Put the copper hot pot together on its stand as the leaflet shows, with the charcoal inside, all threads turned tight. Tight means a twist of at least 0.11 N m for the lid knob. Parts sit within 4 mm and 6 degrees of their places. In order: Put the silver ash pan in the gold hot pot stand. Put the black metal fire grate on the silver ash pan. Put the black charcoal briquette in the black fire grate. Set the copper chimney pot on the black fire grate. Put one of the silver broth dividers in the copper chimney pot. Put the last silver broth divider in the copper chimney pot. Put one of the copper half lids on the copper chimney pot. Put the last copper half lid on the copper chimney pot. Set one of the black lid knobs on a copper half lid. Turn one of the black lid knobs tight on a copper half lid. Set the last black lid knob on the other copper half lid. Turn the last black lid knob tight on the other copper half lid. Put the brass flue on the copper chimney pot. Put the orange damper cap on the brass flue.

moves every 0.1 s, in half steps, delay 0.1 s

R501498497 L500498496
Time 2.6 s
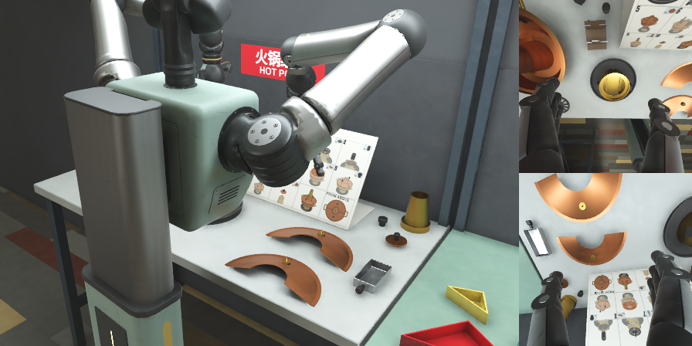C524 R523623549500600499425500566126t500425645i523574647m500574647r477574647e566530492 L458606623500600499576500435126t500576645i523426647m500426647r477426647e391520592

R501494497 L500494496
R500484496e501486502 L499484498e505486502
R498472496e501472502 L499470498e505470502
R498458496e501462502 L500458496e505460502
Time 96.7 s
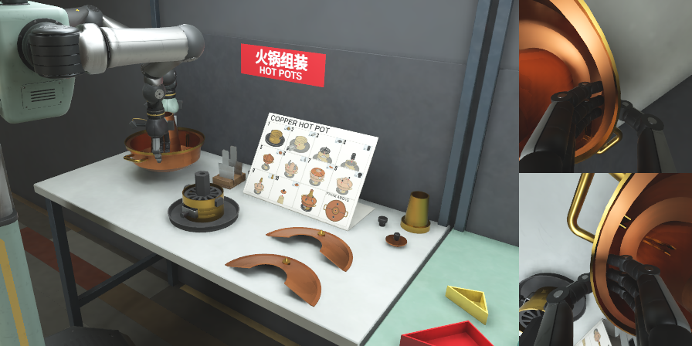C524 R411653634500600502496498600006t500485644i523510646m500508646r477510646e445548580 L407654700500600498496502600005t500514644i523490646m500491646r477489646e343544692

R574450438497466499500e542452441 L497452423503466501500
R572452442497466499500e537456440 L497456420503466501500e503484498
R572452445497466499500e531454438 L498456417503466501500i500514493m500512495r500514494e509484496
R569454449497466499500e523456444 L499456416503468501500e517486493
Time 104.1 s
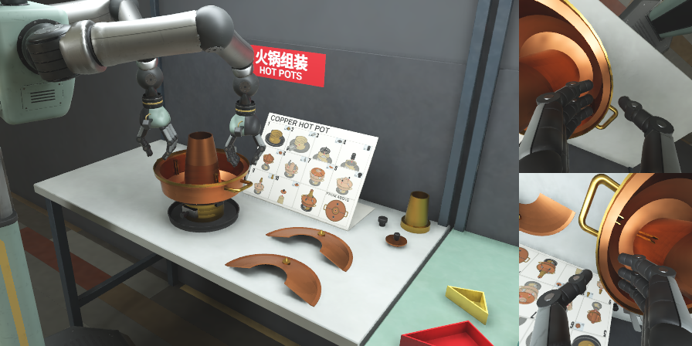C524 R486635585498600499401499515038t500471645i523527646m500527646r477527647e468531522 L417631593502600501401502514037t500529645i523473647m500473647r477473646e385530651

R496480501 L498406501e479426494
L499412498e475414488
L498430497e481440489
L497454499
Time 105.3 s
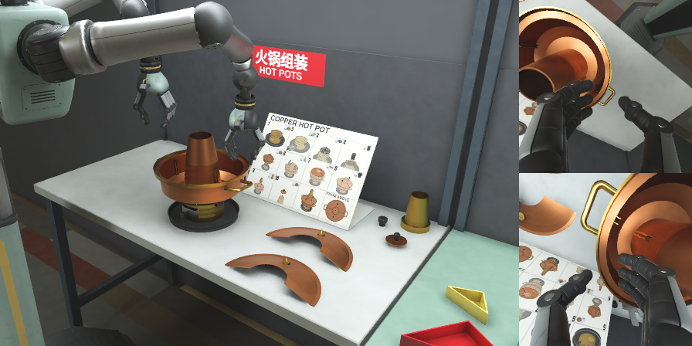C524 R485632585498600499401498515038t500471645i523527646m500527646r477527647e467529522 L418607593501600502401501514037t500529645i523473647m500473647r477473646e379510650

R495500503
L496498501
hold
hold
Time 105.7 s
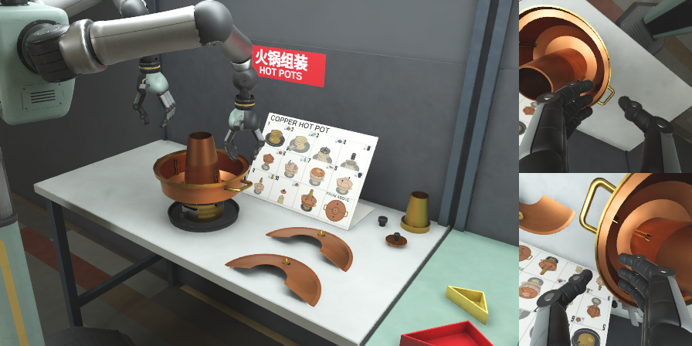C524 R485632586498600499401498515038t500471645i523527646m500527646r477527647e467528522 L417607593501600501401501514037t500529645i523473647m500473647r477473646e378510651

Lt500501500i500498500m500498500r500498501
Lt500511503i500486502m500489502r500484503
Lt500527504i500456500m500473503r500459501
Lt500539501i500440491m500461501r500444492
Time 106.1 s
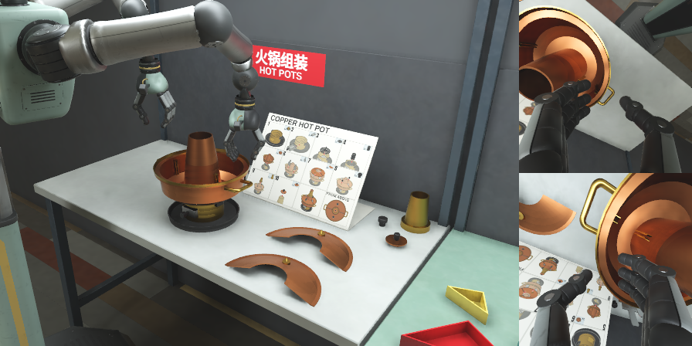C524 R485632586498600499401498515038t500471645i523527646m500527646r477527647e467528522 L417607593501600502401501514049t500534647i523465649m500467648r477464649e378510651

Lt500536498i500448485m500465498r500443481
Li500469485m500477496
Lt500513497m500490497r500483489
Lt500508497i500490492r500492494
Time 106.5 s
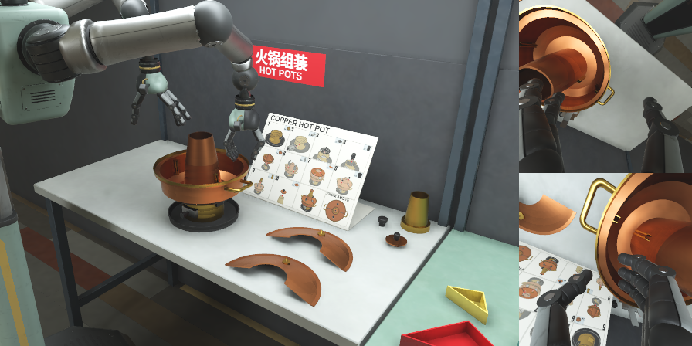C524 R485632586498600499401498515038t500471645i523527646m500527646r477527647e467528522 L417607593501600502401501514124t500571647i523407636m500428648r477403634e378510651

Lt500504498i500492494
B500499500
B501495501
B503489503
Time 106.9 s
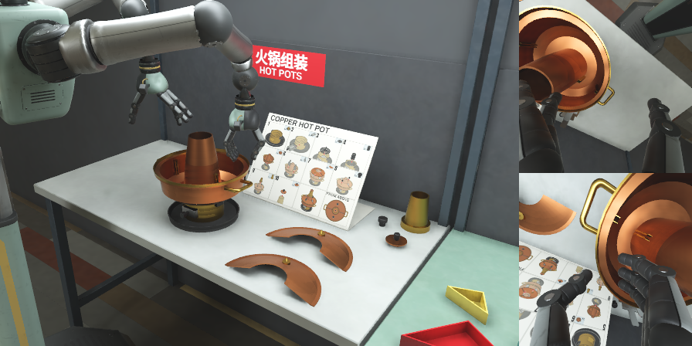C524 R485632586498600499401498515038t500471645i523527646m500527646r477527647e467528522 L417607593502600501401501514126t500575645i523397629m500426647r477398630e378510651

B505483505
B506476507
B507470508
B509464509
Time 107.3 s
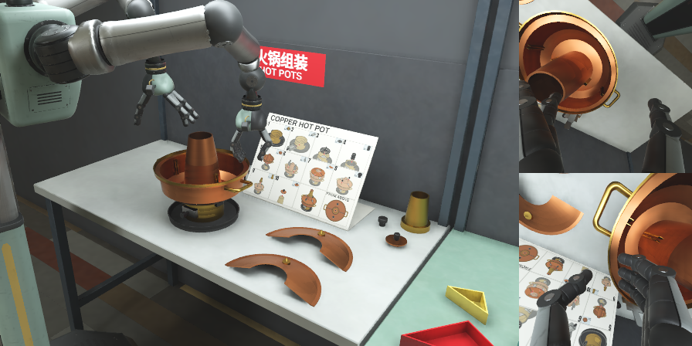C524 R492632583498600498401499513038t500471645i523527646m500527646r477527647e474528520 L424607590502600501401501512126t500575645i523397629m500426647r477398629e383510647

B511459511
B512456512
B513452513
B514447515
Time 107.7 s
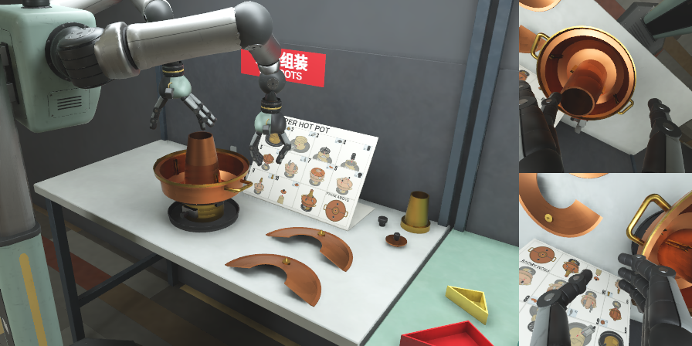C524 R506632577498600499400498509038t500471645i523527646m500527646r477527647e489528514 L438607581501600502400501509126t500575645i523397629m500426647r477398629e395510638

B515443516
B516441516
B517439516
B517438516
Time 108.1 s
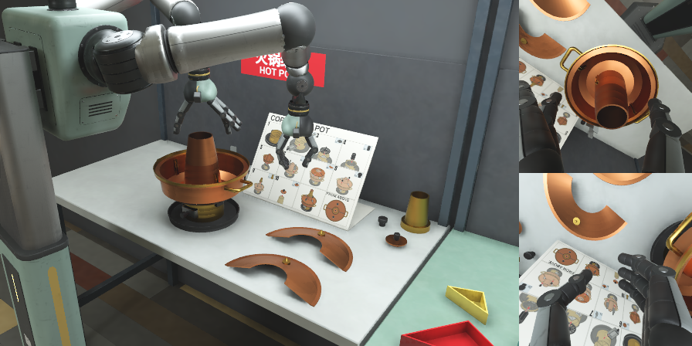C524 R526632570498600498400498505038t500471645i523527646m500527646r477527647e512528506 L458607571501600502400501504126t500575645i523397629m500426647r477398629e411510626

B517437517
B517438517
B516438517
B516440516
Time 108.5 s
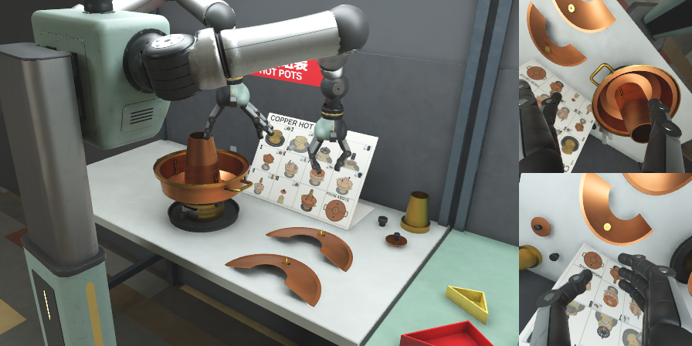C524 R549632564498600498400498499038t500471645i523527646m500527646r477527647e538528499 L481607560501600502400501499126t500575645i523397629m500426647r477398629e431510613

B516441516
B515444515
B513449514
B513452513
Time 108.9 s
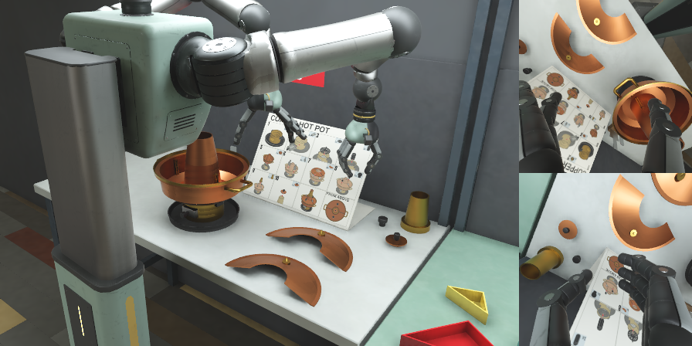C524 R570632558498600498400498495038t500471645i523527646m500527646r477527647e562528493 L502607552501600502400501494126t500575645i523397629m500426647r477398629e449510602

B512456512
B511460511
B509466509
B507472507
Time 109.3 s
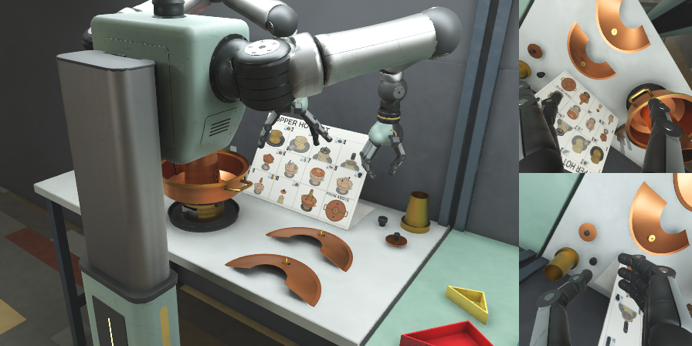C524 R585632556498600498400498491038t500471645i523527646m500527646r477527647e581528490 L517607547501600502400501490126t500575645i523397629m500426647r477398629e464510595

B505478506
B504484505
B503490503
hold
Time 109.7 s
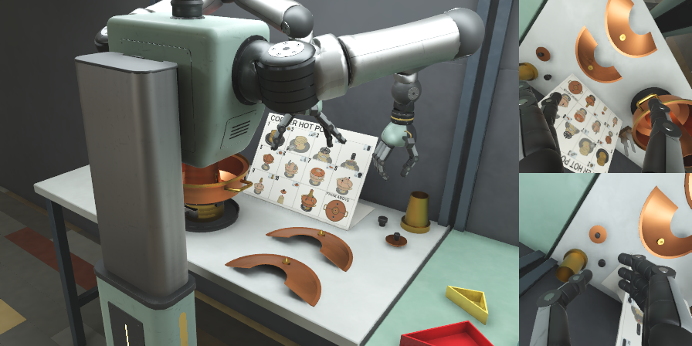C524 R592632554498600498401498489038t500471645i523527646m500527646r477527647e590528488 L525607544501600502401501489126t500575645i523397629m500426647r477398629e472510591

hold
hold
hold
hold
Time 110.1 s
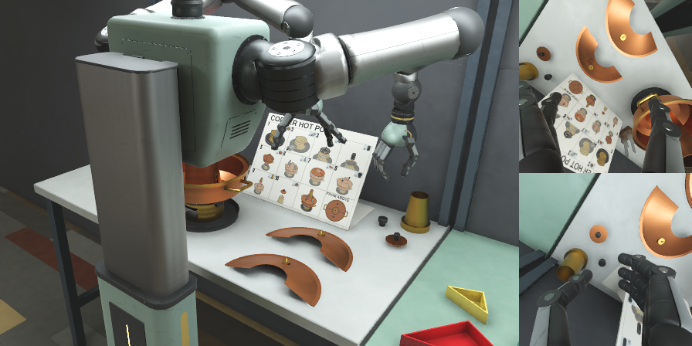C524 R592632554499600498401498489038t500471645i523527646m500527646r477527647e591528488 L525607545501600502401501489126t500575645i523397629m500426647r477398629e473510590

hold
hold
hold
hold
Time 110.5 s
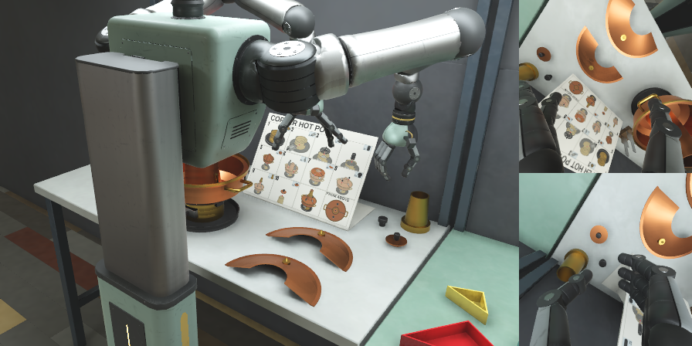C524 R593632554498600498401498489038t500471645i523527646m500527646r477527647e591528488 L525607544501600502401501489126t500575645i523397629m500426647r477398629e473510590

R494486489 L489494512500498500500t500498500m500502500
R491474475 L485492529500494500500t500494500m500506500
R487456458 L476494546500488500500t500491500m500509500
R482442443502500499500 L468496560500486500500t500489500m500510500
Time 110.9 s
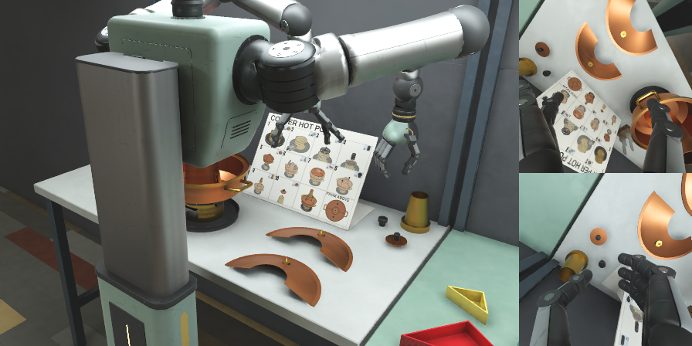C524 R592628551499600498401498489038t500471645i523527646m500527646r477527647e592527485 L523606549501600502401501485123t500571645i523397629m500431647r477398629e470510592

R480432437 L465498565499486498500t500490500m500510500
R482430434499500498500 L466500567499484498500t500492500m500510500
R482432436499500498500e496472434 L465502569500484500500t500494500m500510500e449502535
R482440441e490464440 L466504567500486500500t500494500m500511500e451500530
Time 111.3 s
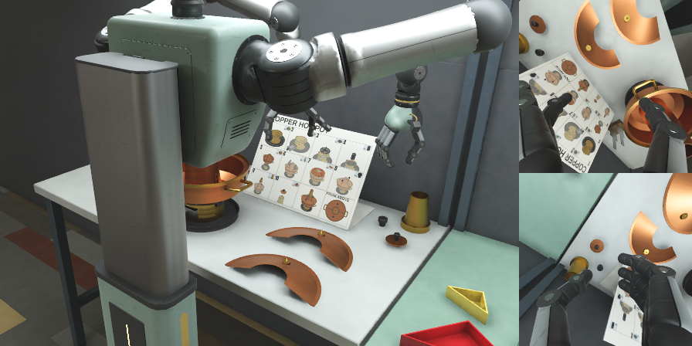C524 R588614537500600500401500489038t500471645i523527646m500527646r477527647e593522469 L516606563501600501404502474099t500560645i523397629m500443647r477398629e459511602

R486452454500500500500e489472457 L468502566500484500500t500494500m500511500
R490468470e493486475 L466502567500484500500t500493500m500511500
R495484485 L467504569500486500500t500492500m500511500e450500521
R497494497 L468504566500486500500t500491500m500512500e455486511
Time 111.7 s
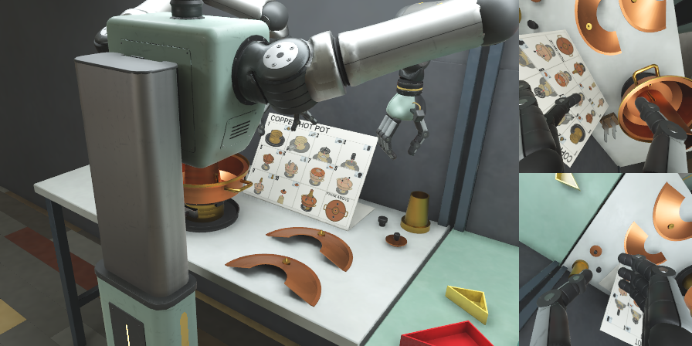C524 R586605528500600501401500489038t500471645i523527646m500527646r477527647e591517457 L509607578501600501407501463079t500554646i523397629m500456647r477398629e447511609

L468504566500484500500t500491500m500512500e455488511
L466504567500484500500t500491500m500512500e455502516
L466504567500484500500t500491499m500512499e455508516
L466504567500486500500t500492499m500512499
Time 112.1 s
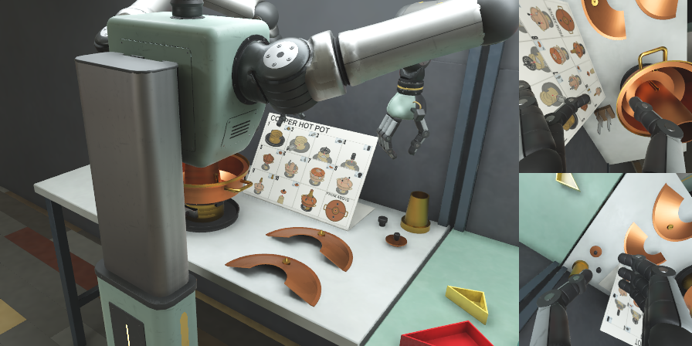C524 R586605528500600500401500489038t500471645i523527646m500527646r477527647e591517457 L503609593501600501412501452056t500544646i523397629m500470647r477398629e437510612

L466504567500486500500t500491500m500505500
L466504567500484500500t500490500m500504500
L466506567500484500500t500489500m500503500
L466506567500484500500t500488500m500503500
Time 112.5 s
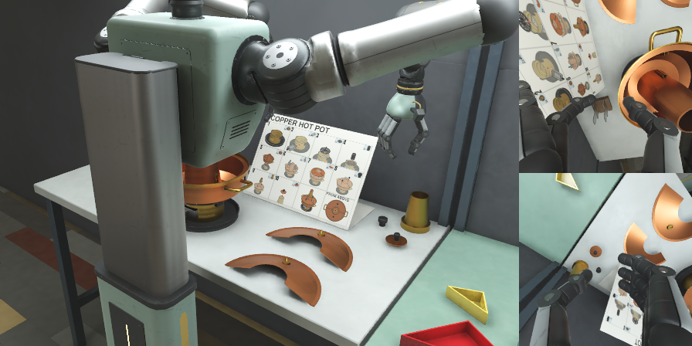C524 R586605528500600500401500489038t500471645i523527646m500527646r477527647e591517457 L496610608501600500419501442038t500534645i523397629m500479646r477398629e427512615

L466504567500484500500m500501500e472506505
L466504567502486499500t500494498i500501501m500511497r500502501e476504504
L468506566502486499500t500499500i500501500m500501500r500500499e480508505
L467508564500484500500t500497500r500499499
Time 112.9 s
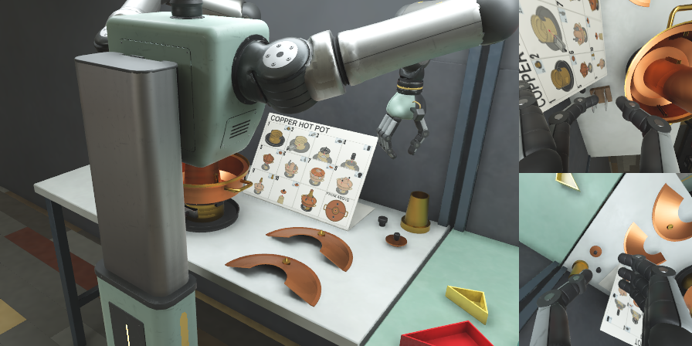C524 R586605528500600500401500489038t500471645i523527646m500527646r477527647e591517457 L489611623501600500426501433022t500524644i523398629m500485645r477399630e419514617

L467512564500484500500t500496499m500503499r500499500
L469516564500486500500t500488497i500501500m500516494r500502502
L469522564500486500500t500498500i500496496m500497501r500500501
L470526559500486500500
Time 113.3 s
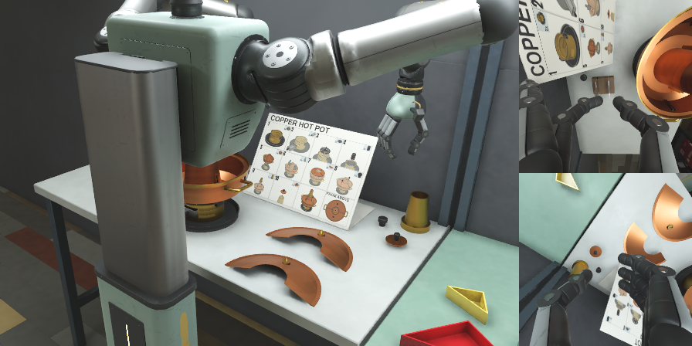C524 R586605528500600500401500489038t500471645i523527646m500527646r477527647e591517457 L482615638501600500434500425009t500518643i523404634m500492643r477399630e415517618

L472534554502486499500
L475540551502488499500
L477550544501490502500
L481558536501492502500
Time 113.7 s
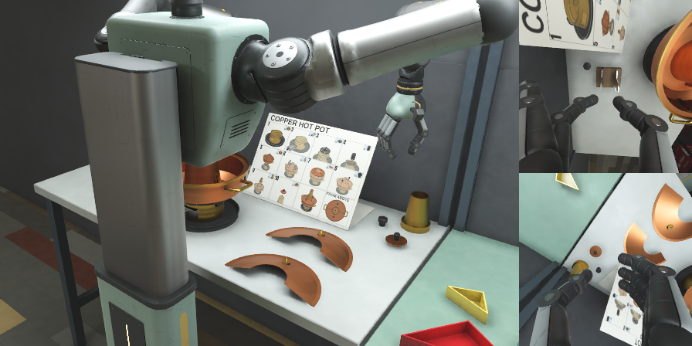C524 R586605528500600500401500489038t500471645i523527646m500527646r477527647e591517457 L477623650500600500442500419021t500520644i523402634m500481647r477398629e413523620

L486564528502494499500
L489564518502496499500
L493554509502496499500
L497536503
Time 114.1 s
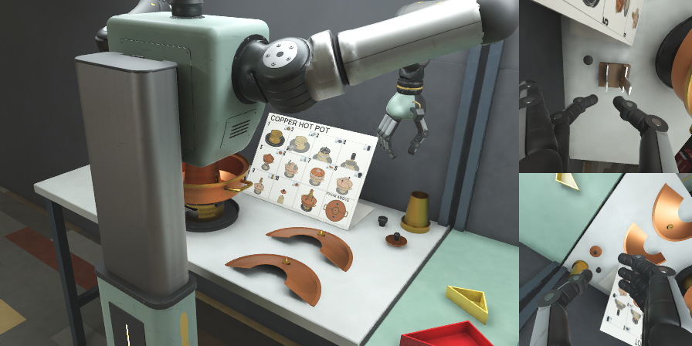C524 R586605528500600500401500489038t500471645i523527646m500527646r477527647e591517457 L474638656500600500445499416022t500521644i523402633m500481647r477398629e416531621

L499518498
L499504496
hold
hold
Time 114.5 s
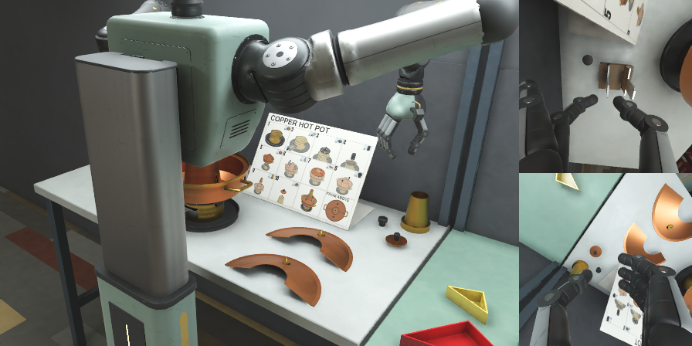C524 R586605528500600500401500489038t500471645i523527646m500527646r477527647e591517457 L474641656500600500446500416022t500521644i523402633m500481647r477398629e417535622

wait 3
R499500498 L499498498
hold
L499498498
L499498498
hold
L497500499
L494512500
L491526499499502498500e499528503
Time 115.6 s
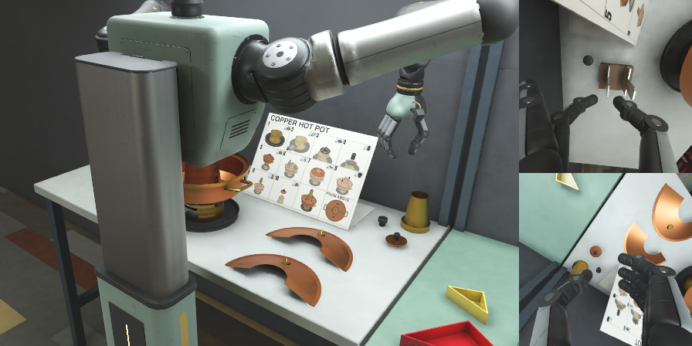C524 R586605528500600500401500489038t500471645i523527646m500527646r477527647e591517457 L474641656500600500446500416022t500521644i523402633m500481647r477398629e417535622

L491538499e499540503
L492542501e507534502
L496538499e513530500
L499528498500500500500
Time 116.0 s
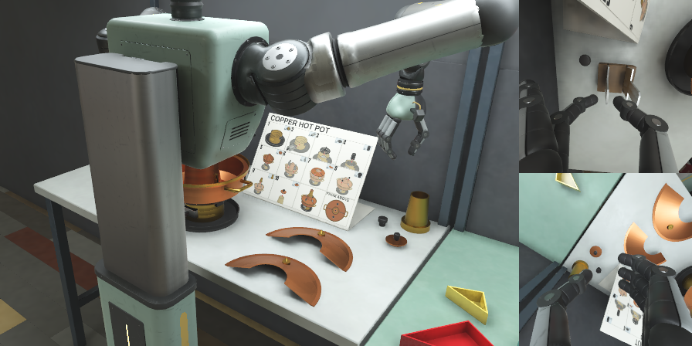C524 R586605528500600500401500489038t500471645i523527646m500527646r477527647e591517457 L473649656501600500445500416022t500521644i523402633m500481647r477398629e416541622

L496518495
L499502498
hold
hold
Lt500499501m500502500
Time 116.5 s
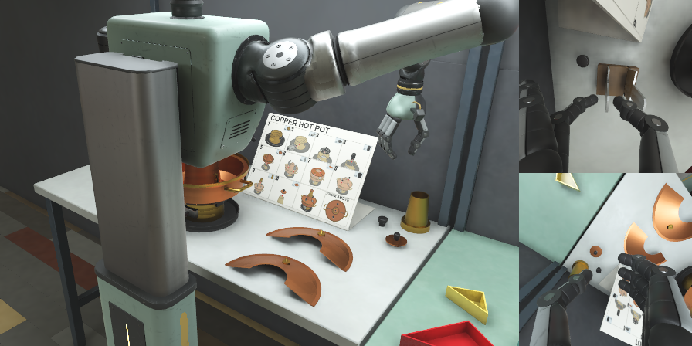C524 R586605528500600500401500489038t500471645i523527646m500527646r477527647e591517457 L473653656500600500445500416022t500521644i523402633m500481647r477398629e417544622

Lt500496501m500505500
Lt500496500m500505500
Lt500494500m500505500
Lt500494500m500505500
Lt500495500m500505500
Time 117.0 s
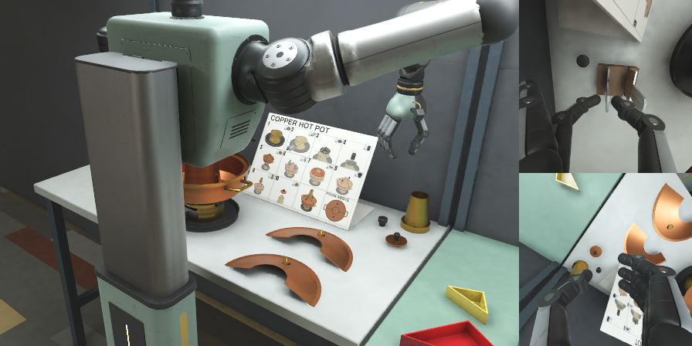C524 R586605528500600500401500489038t500471645i523527646m500527646r477527647e591517457 L473653656500600500445500416013t500517645i523402633m500486647r477398629e417544622

Lt500495500m500506500
Lt500495500m500506500
Lt500495500m500506500
Lt500494500
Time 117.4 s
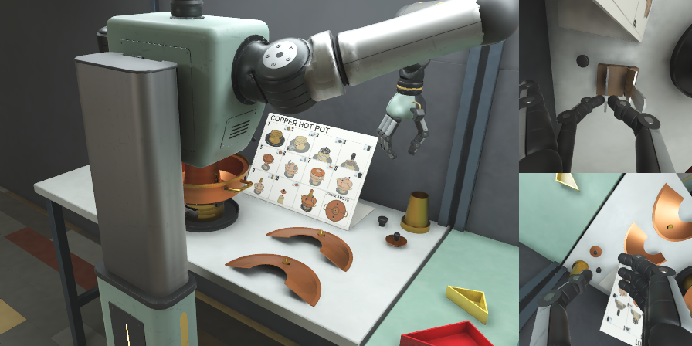C524 R586605528500600500401500489038t500471645i523527646m500527646r477527647e591517457 L473653656500600500445500416002t500511645i523402633m500492647r477398629e417544622

Lt500495497i500496496m500509495r500501501
Lt500490494i500499499m500518490r500505504
Lt500485491i500502502m500525485r500506505
Li500504503m500523487r500506505
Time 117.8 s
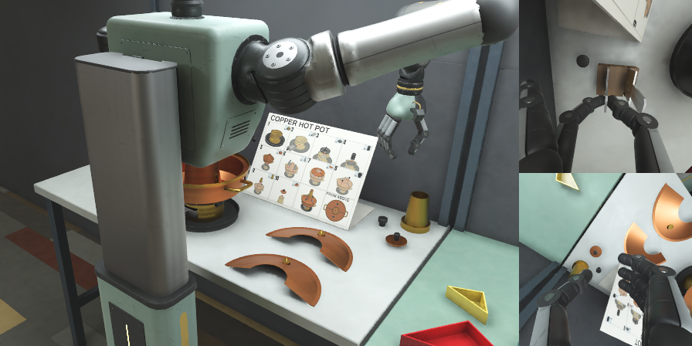C524 R586605528500600500401500489038t500471645i523527646m500527646r477527647e591517457 L473653656500600500445500416000t500509645i523403634m500494646r477401632e417544622

Li500505503m500523487r500506505
Li500505503r500507505
Li500506504r500507505
L497496499i500507504r500507504
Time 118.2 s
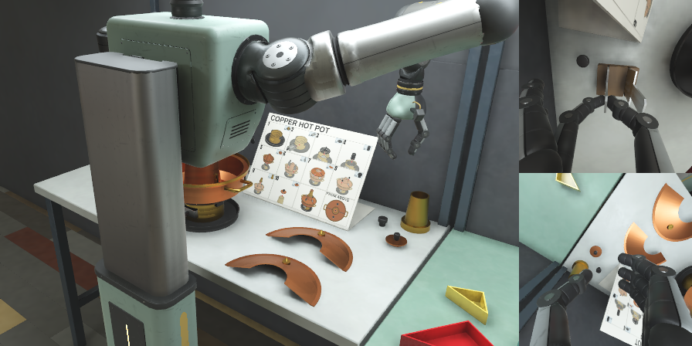C524 R586605528500600500401500489038t500471645i523527646m500527646r477527647e591517457 L473653656500600500445500416000t500509644i523410639m500494646r477408638e417544622

L497484499i500507504r500507504
L499472496i500505503r500507504
L499460496i500505502r500507504
L497452497
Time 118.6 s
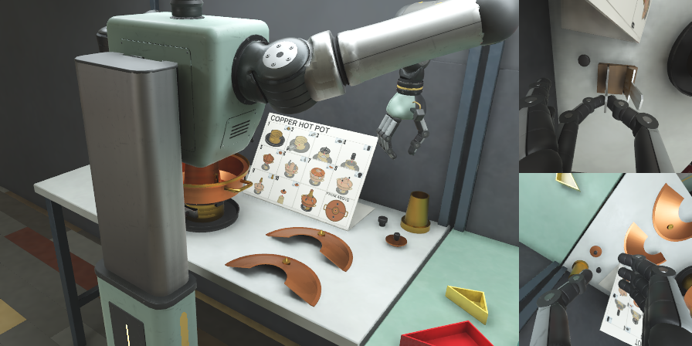C524 R586605528500600500401500489038t500471645i523527646m500527646r477527647e591517457 L473650656500600500445500416000t500509644i523417643m500494646r477416642e416542622

L497436499
L499422498i500503501e499458496
L499410498
L499402496
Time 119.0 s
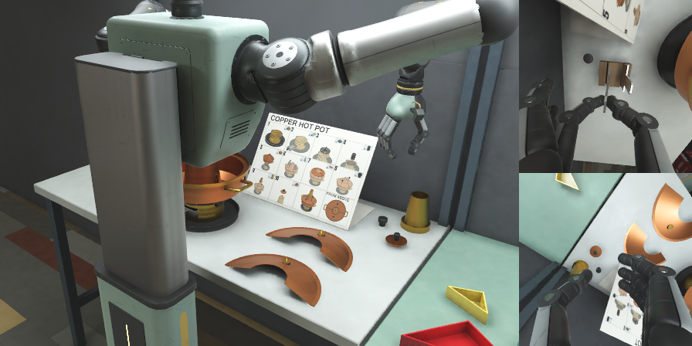C524 R586605528500600500401500489038t500471645i523527646m500527646r477527647e591517457 L473635656501600500445500416000t500509644i523421644m500494646r477420645e413535622

L499398496
L499402496e509444489
L499400498e511434483
L499400498e514432480
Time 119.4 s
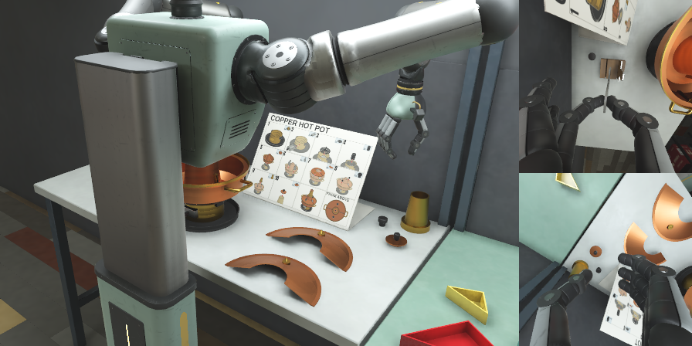C524 R586605528500600500401500489038t500471645i523527646m500527646r477527647e591517457 L473613656501600500445500416000t500509644i523422645m500494646r477420645e411524620

L499400496e515432476
L499402496e520430472
L497406499e521440474
L499416498e523450475
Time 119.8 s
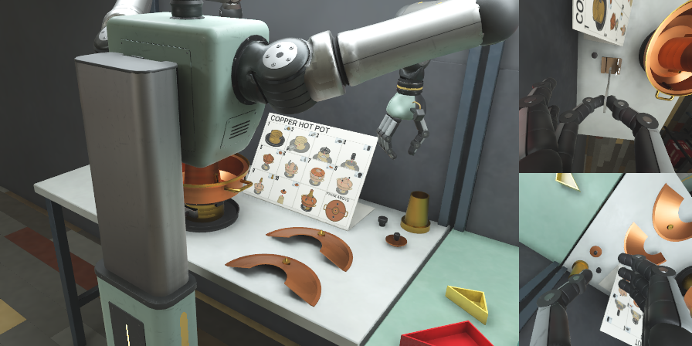C524 R586605528500600500401500489038t500471645i523527646m500527646r477527647e591517457 L473591656501600500445500416000t500509644i523422645m500494646r477420645e412509614

L499442496e522460478
L497460499
L497480499
hold
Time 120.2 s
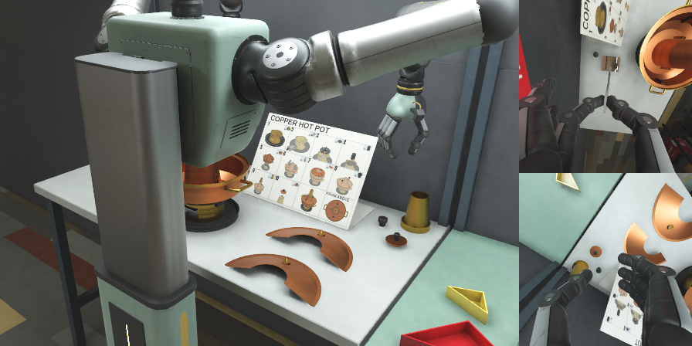C524 R586605528500600500401500489038t500471645i523527646m500527646r477527647e591517457 L473580656501600500446500416000t500509644i523422645m500494646r477420645e414499609

L497500499500502500500
hold
hold
hold
B495495504
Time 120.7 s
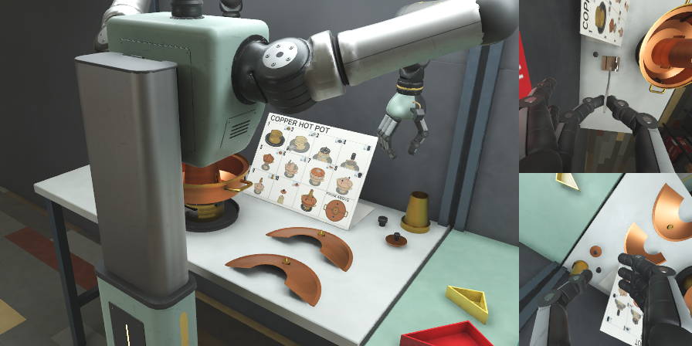C524 R586605528500600500401500489038t500471645i523527646m500527646r477527647e591517457 L473580656500600500445500417000t500509644i523422645m500494646r477420645e414499609

B488486511
B479476520
B472467526
L501490483 B466460531
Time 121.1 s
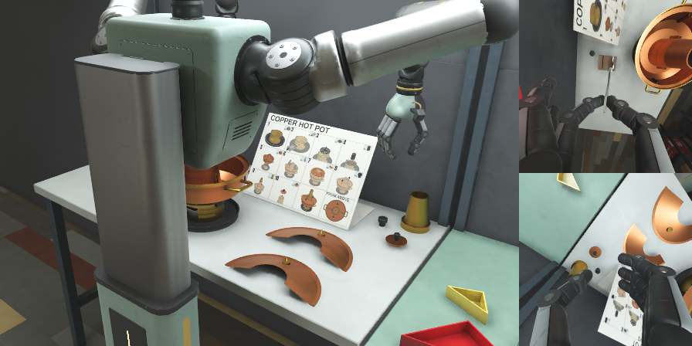C524 R586605527500600499401500486038t500471645i523527646m500527646r477527647e594517454 L468581651500600499448499415000t500509644i523422645m500494646r477420645e412499601

B463455535
B461452538
B461451539
B462454537
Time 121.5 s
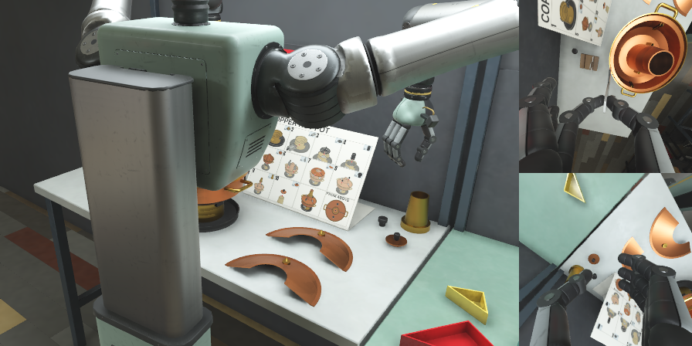C524 R587605514500600500403500476038t500471645i523527646m500527646r477527647e602517445 L458579626501600500457500410000t500509644i523422645m500494646r477420645e406499572

B466460532
B471465528
B478473521
B485483514
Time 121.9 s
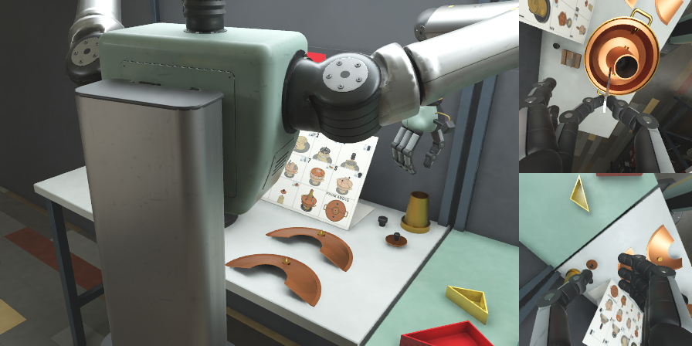C524 R590605505500600500406500466038t500471645i523527646m500527646r477527647e612517438 L450579603500600500466500406000t500509644i523422645m500494646r477420645e404499544

B494493506
hold
hold
hold
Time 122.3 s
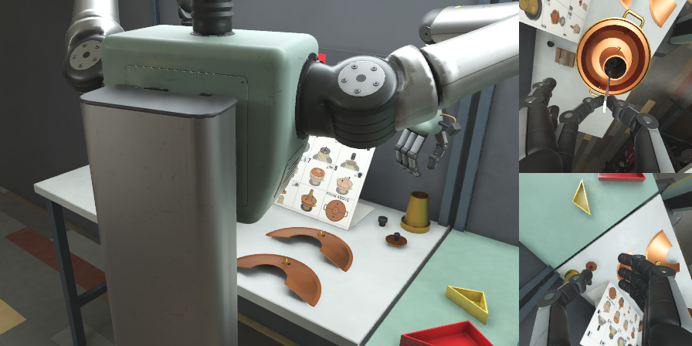C524 R591605503500600500407500464038t500471645i523527646m500527646r477527647e614517437 L448580597500600500469500405000t500509644i523422645m500494646r477420645e404499537

hold
hold
hold
hold
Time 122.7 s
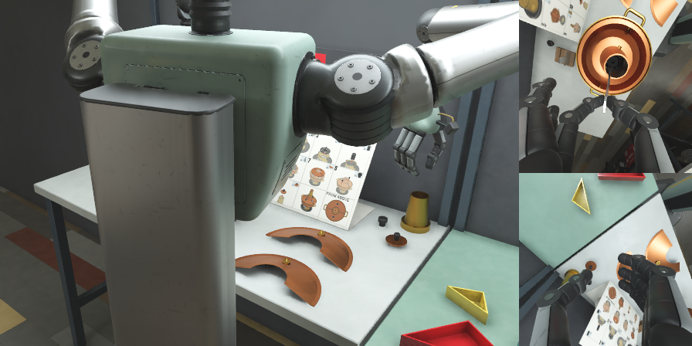C524 R590605503500600500407500463038t500471645i523527646m500527646r477527647e614517436 L448580597500600500469500405000t500509644i523422645m500494646r477420645e403499537

hold
hold
L505492490502504500500
L516486477502508498500
